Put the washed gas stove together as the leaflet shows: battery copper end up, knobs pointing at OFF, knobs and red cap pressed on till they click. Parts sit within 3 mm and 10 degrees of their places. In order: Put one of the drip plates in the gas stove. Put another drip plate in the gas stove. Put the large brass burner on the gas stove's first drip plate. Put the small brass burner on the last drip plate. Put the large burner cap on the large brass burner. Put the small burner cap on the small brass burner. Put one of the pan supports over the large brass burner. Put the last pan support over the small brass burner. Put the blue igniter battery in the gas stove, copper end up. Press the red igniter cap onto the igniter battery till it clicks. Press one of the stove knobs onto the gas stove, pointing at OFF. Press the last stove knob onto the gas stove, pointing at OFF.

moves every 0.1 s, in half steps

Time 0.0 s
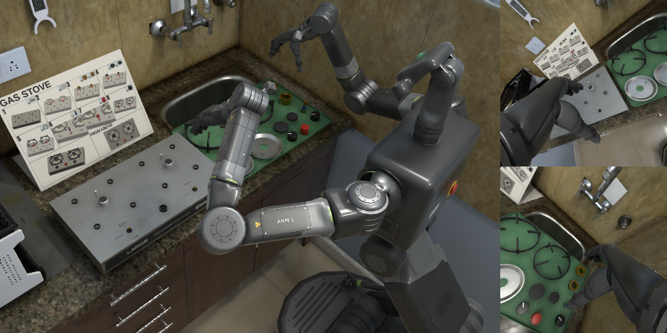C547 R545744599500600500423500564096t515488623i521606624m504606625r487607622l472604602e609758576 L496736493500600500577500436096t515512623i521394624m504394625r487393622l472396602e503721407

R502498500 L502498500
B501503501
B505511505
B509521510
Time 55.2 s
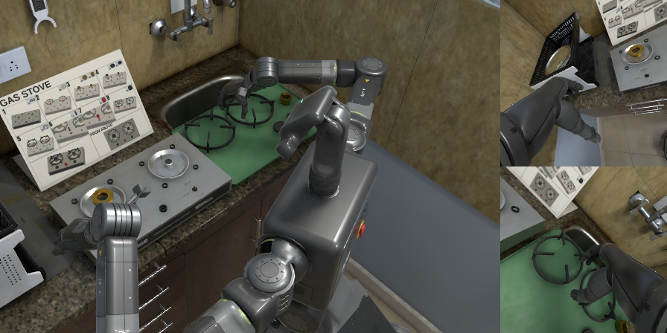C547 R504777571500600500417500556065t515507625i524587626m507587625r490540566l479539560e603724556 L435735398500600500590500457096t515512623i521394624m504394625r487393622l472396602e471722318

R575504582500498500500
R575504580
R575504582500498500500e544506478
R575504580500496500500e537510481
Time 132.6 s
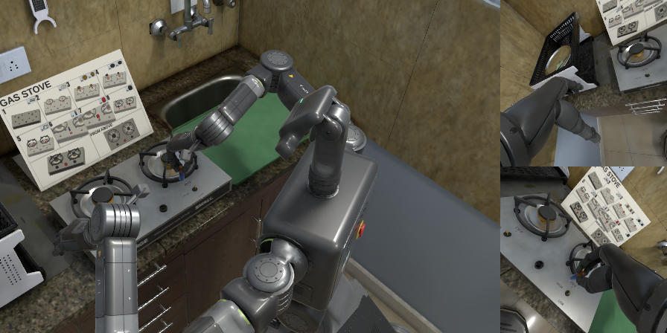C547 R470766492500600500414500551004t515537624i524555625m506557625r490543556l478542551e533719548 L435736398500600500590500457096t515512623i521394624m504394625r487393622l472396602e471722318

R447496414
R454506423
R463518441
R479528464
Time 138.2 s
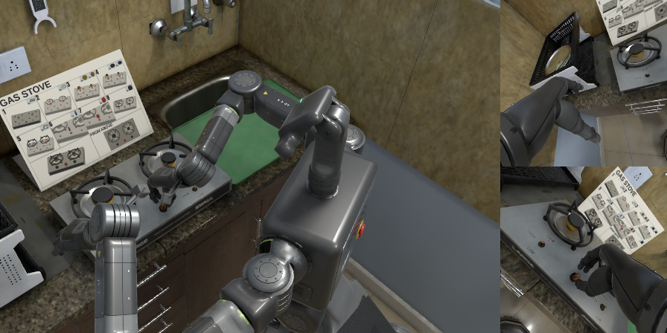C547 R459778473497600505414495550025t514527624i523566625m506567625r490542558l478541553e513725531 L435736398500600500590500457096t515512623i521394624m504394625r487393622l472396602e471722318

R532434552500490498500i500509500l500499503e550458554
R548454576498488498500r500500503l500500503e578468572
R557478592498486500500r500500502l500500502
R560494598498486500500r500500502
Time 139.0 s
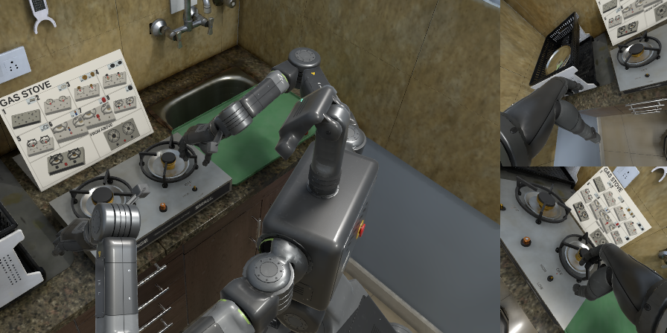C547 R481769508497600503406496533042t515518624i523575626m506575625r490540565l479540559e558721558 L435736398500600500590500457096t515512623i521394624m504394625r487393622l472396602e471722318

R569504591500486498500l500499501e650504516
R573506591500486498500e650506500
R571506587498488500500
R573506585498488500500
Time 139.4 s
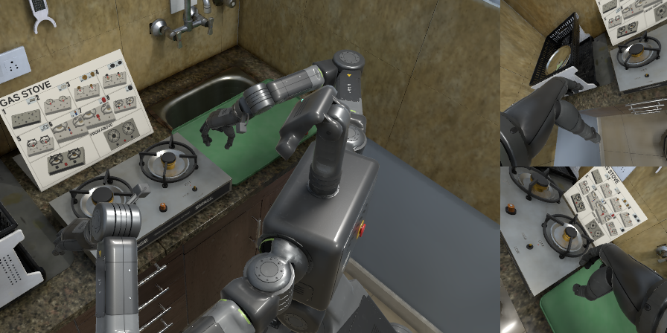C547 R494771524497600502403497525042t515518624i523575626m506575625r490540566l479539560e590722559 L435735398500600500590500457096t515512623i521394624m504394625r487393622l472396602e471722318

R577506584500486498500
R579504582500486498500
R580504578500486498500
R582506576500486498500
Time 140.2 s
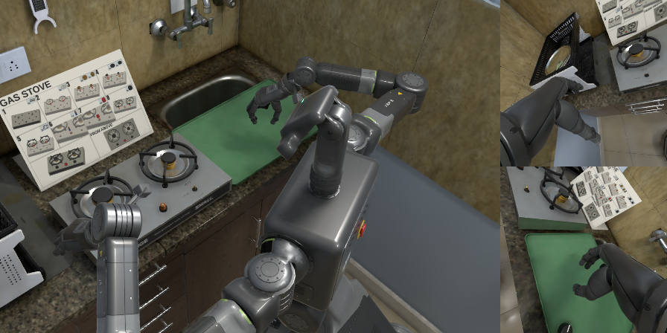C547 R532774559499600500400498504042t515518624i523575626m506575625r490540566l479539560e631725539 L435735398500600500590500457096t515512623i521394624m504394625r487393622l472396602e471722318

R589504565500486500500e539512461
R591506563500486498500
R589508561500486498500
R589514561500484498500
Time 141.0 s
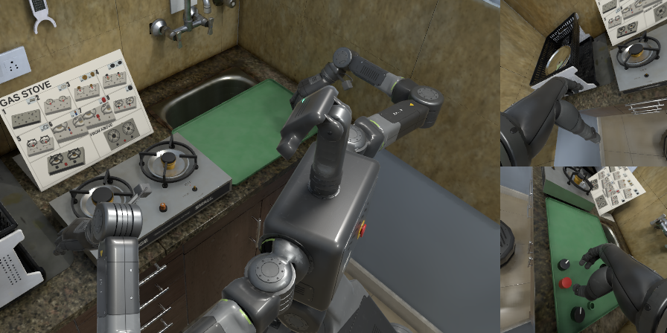C547 R567782582499600500401499485042t515518624i523575626m506576625r490540566l479539560e639729530 L435735398500600500590500457096t515512623i521394624m504394625r487393622l472396602e471722318

R506538506500498498500
R498522500500498500500
hold
hold
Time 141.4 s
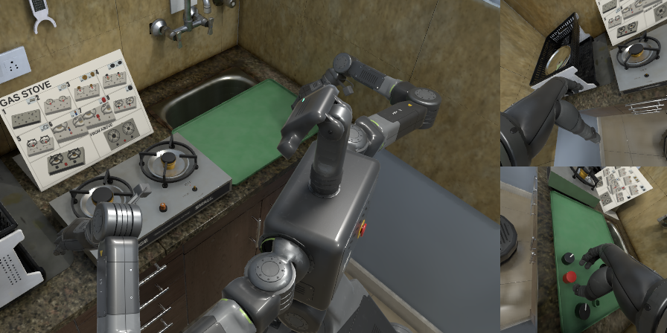C547 R568788583500600500401499483042t515518624i523575626m506575625r490540566l479539560e638730531 L435735398500600500590500457096t515512623i521394624m504394625r487393622l472396602e471722318

hold
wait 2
R494500498
R492500499
hold
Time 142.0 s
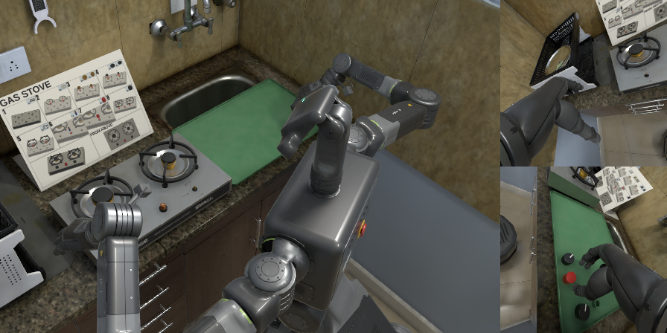C547 R568788583500600500401500483042t515518624i523575626m506576625r490540566l479539560e638730531 L435735398500600500590500457096t515512623i521394624m504394625r487393622l472396602e471722318

hold
R498502498
R498518498
R496534498
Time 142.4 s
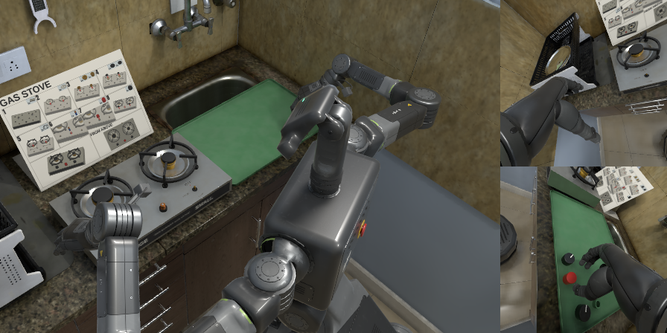C547 R567789582500600500401500483042t515518624i523575626m506576625r490540566l479539560e638731531 L435735398500600500590500457096t515512623i521394624m504394625r487393622l472396602e471722318

R496546500
R498546500
R498536500
R496524500
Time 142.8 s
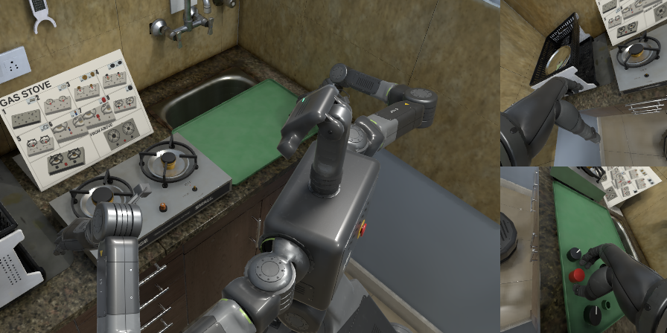C547 R567798582500600499401500483042t515518624i523575626m506575625r490540566l479539560e637731532 L435735398500600500590500457096t515512623i521394624m504394625r487393622l472396602e471722318

R498512498
hold
hold
R498498500
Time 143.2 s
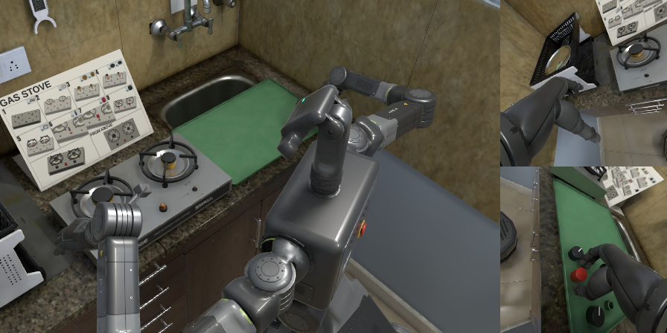C547 R567800582500600500401500483042t515518624i523575626m506575625r490540566l479539560e637732533 L435735398500600500590500457096t515512623i521394624m504394625r487393622l472396602e471722318

Rt500503500i500497500m501497500
Rt500505500i500495500m501495500
Rt500505500i500495500m500495500
Rt500504500i500495500m500495500
Rt500504500i500495500m500495500
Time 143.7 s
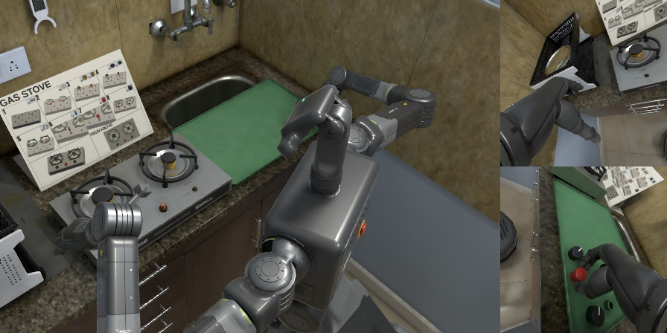C547 R567800582500600500401500483031t515523624i523570626m506570625r490540566l479539560e637732533 L435735398500600500590500457096t515512623i521394624m504394625r487393622l472396602e471722318

Rt500504500i500495500m500495500
Rt500504500i500494500m500494500
Rt500499500i500499500m500494500
Rt500499500m500494500
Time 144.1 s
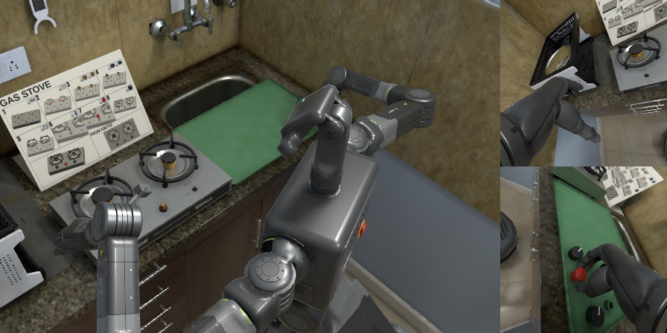C547 R567800582500600500401500483025t515525625i524566626m506564626r490540566l479539560e637732533 L435735398500600500590500457096t515512623i521394624m504394625r487393622l472396602e471722318

Rt500508499i500495499m500498499
Rt501521494i499489497m499494496r500501498l500501498
Rt502522494r500500497l501500497
Rt503522493i498489496m499491496l501501497
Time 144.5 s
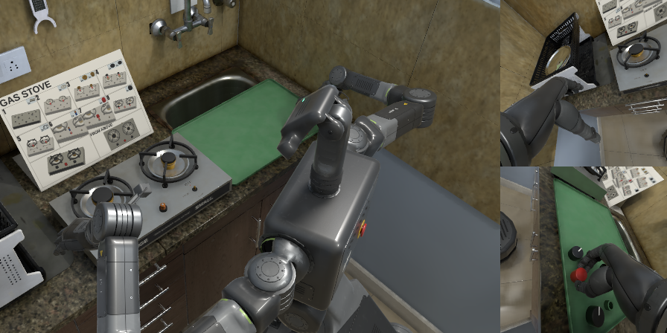C547 R567800582500600500401500483021t514527624i524565626m506563625r490540564l479539558e637732533 L435735398500600500590500457096t515512623i521394624m504394625r487393622l472396602e471722318

Rt503523493i498487496m500490496r500500497l501501497
R496492500r500500497
R496474498i498486496r500500497l500500498
R492456495t503524492m500490496r500500497l500500498
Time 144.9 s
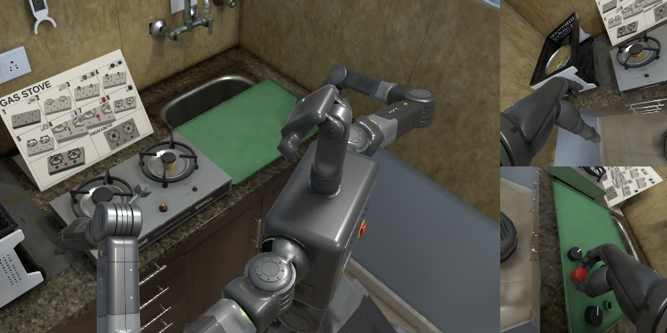C547 R567798582500600500401500483021t515527624i525565626m506562625r490540561l479540555e637731532 L435735398500600500590500457096t515512623i521394624m504394625r487393622l472396602e471722318

R470444474500502500500t503525492l500500498
R446444452500504500500t503525491i497486495r500501497l500501498
R427454436t503526491i497485495m499489495l500501498
R418466428500504498500e493492509
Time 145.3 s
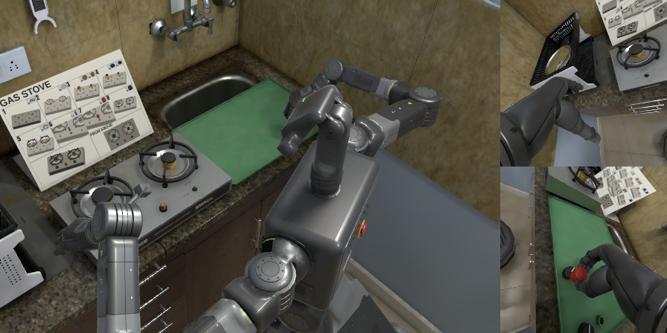C547 R558788574500600500401500485021t515528624i524565626m506563625r490541557l479541552e638728531 L435735398500600500590500457096t515512623i521394624m504394625r487393622l472396602e471722318

R414476425t504527491m499488495r499501499l500501499
R414482425500504500500t504527490i497484494
R416482422500504502500t504528490r499501499
R416482422498504502500
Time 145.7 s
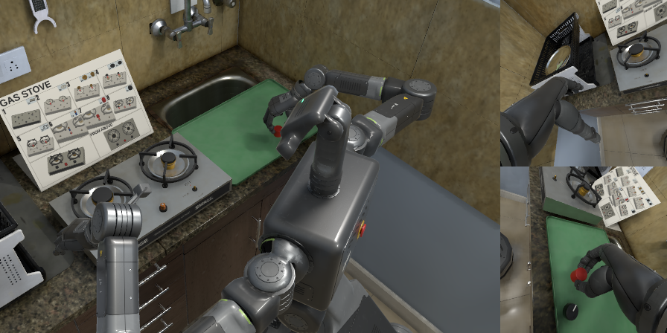C547 R540783558500600501401500488021t515527624i524565626m505562625r490542556l478542551e634726536 L435735398500600500590500457096t515512623i521394624m504394625r487393622l472396602e471722318

R418484422498504500500t503529489i497483494m500488495r500502499e459496539
R418484424500504500500t503530489
R418482424t503530488
R418482422498504500500t503531488i498482494
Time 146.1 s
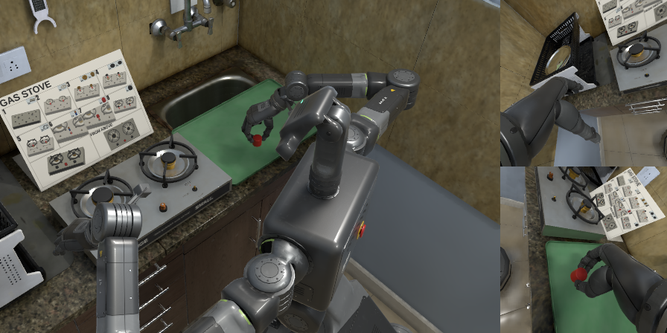C547 R522780542500600500401500490021t515528624i523565625m505562625r490543556l478542551e623725545 L435735398500600500590500457096t515512623i521394624m504394625r487393622l472396602e471722318

R419484420498504500500
R419484420500504502500
R419484420500504502500e385492547
R421484418500504500500
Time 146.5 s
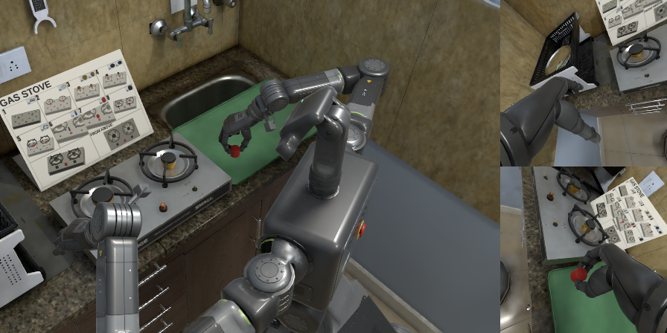C547 R507777527500600500400500492020t515528624i524565626m506562625r490543556l478542551e602724556 L435735398500600500590500457096t515512623i521394624m504394625r487393622l472396602e471722318

R421482418500504500500
R423484418498504500500
R423482420498504502500e364486503
R425482420500504500500e361486491
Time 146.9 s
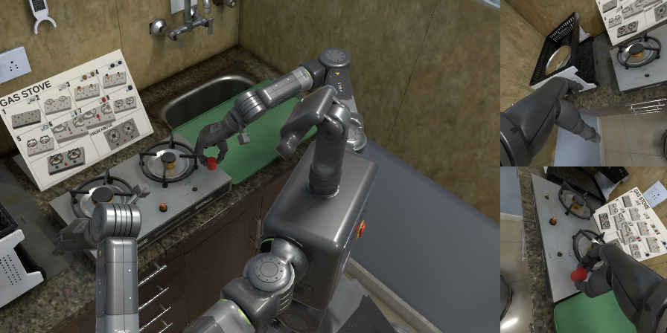C547 R488773507500600500400500495020t515528624i524565626m506562625r490543556l478542551e573721560 L435735398500600500590500457096t515512623i521394624m504394625r487393622l472396602e471722318

R427482417500504500500e362486479
R427484415500504502500e369486468
R427484417500504502500e376484456
R429488419
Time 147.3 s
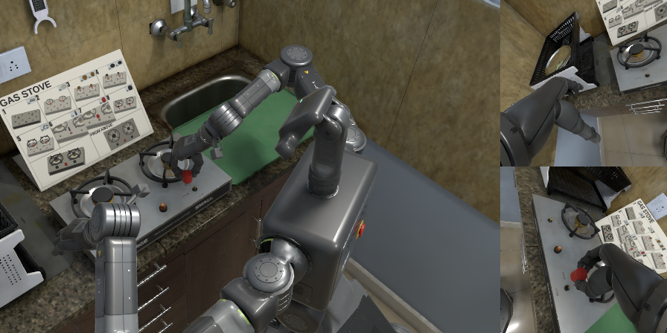C547 R474770492500600500400500498020t515528624i524565626m506562625r490543556l478542551e544718554 L435735398500600500590500457096t515512623i521394624m504394625r487393622l472396602e471722318

R438498427500504500500
R447504436
R460514453
R474522470
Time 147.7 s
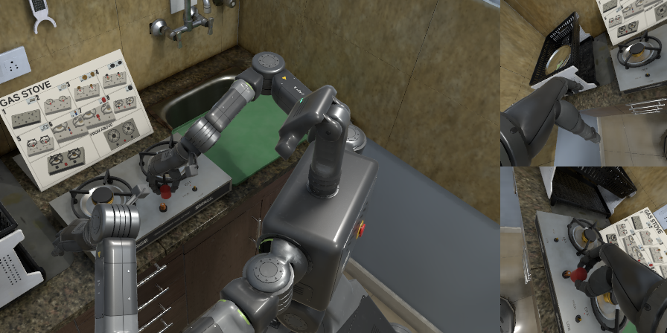C547 R460771476501600500400501500020t515528624i524565626m506562625r490543556l478542551e526719544 L435736398500600500590500457096t515512623i521394624m504394625r487393622l472396602e471722318

R489522487500502502500
R498518496
R502510500
R502506500
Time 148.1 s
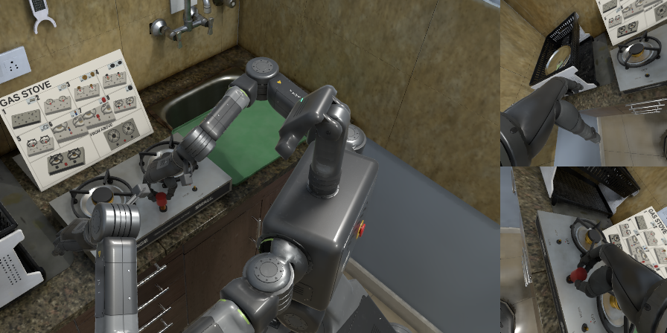C547 R458775474500600500400500501020t515528624i524565626m506562625r490543556l478542551e524721542 L435736398500600500590500457096t515512623i521394624m504394625r487393622l472396602e471722318

Re500496502
hold
Rt504530488i496481493
hold
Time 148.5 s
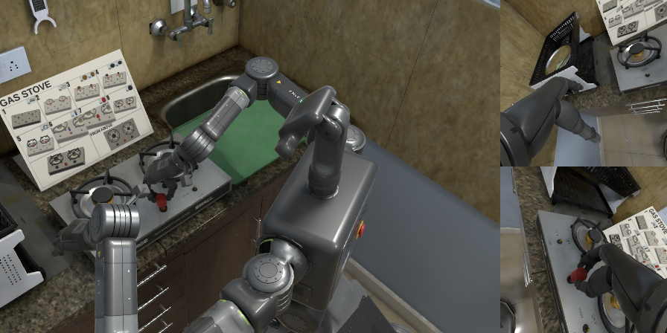C547 R458776474500600500400500501020t515528624i524565626m506562625r490543556l478542551e524721542 L435736398500600500590500457096t515512623i521394624m504394625r487393622l472396602e471722318

hold
hold
R504498502
R508498501
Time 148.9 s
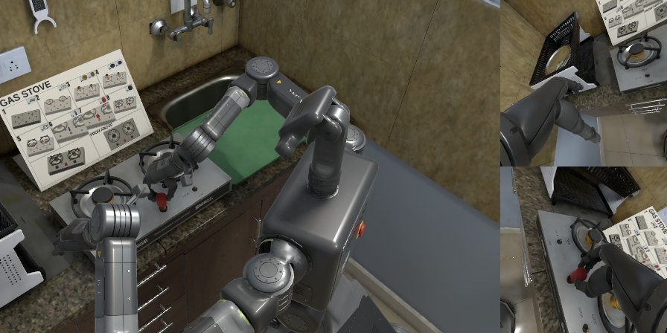C547 R458776474500600500400500501021t516528624i523565626m506562625r490543556l478542551e524721542 L435736398500600500590500457096t515512623i521394624m504394625r487393622l472396602e471722318

hold
hold
hold
R502500502498500502500
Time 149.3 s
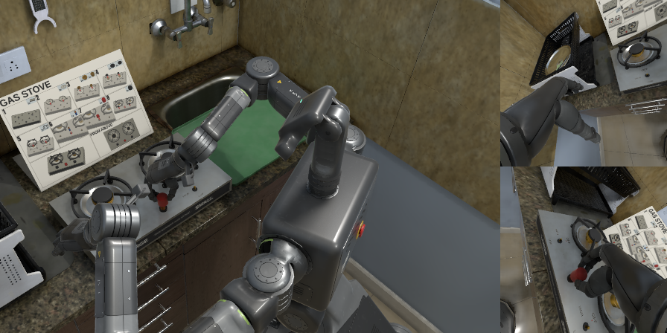C547 R459776474500600500400500501021t516528624i523565626m506562625r490543556l478542551e524721542 L435736398500600500590500457096t515512623i521394624m504394625r487393622l472396602e471722318

R502504504496500502500t502530489
R502506506496500502500
R502508506496500502500
R502510502
